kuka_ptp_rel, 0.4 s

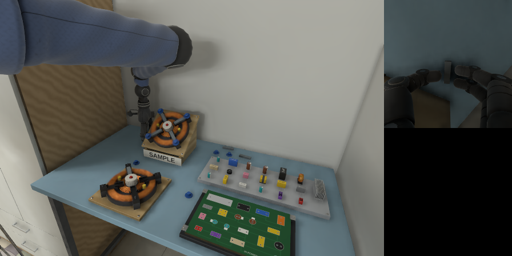R joints 83 4 -109 68 -71 0 122, 837 70 15, 0 0 -100, 84 54 0, 25, tips 0 -25 158, 15 23 160, -15 23 160. Torso joints 844. Base. Camera 87 -697 583, 76 48 -44, 54 -84 1

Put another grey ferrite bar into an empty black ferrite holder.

PTP_REL {A1 -0.39, A2 -0.06, A3 0.04, A4 -0.35, A5 0.15, A6 -0.17, A7 0.26}
GRIP(24.8)
